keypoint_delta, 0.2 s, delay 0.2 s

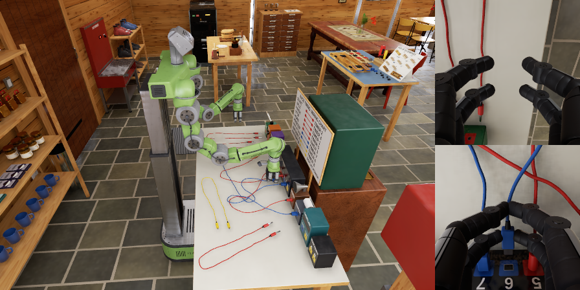R 291 1071 1157, -1 100 0, -5 0 100, 0, tips 18 -3 146, 18 6 147, -18 13 145, -18 -12 146. L 127 1015 1783, 0 100 0, -5 0 100, 30, tips 18 23 147, 18 -23 147, -18 -23 147, -18 23 147. Base. Camera 1918, -1 57 82, 100 3 0

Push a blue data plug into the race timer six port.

R528501503496499497496500497t500537470i500450453m500452461r500549459 L500500500500500505501500496t500500501i500500500m500500500r500500500 B500500500
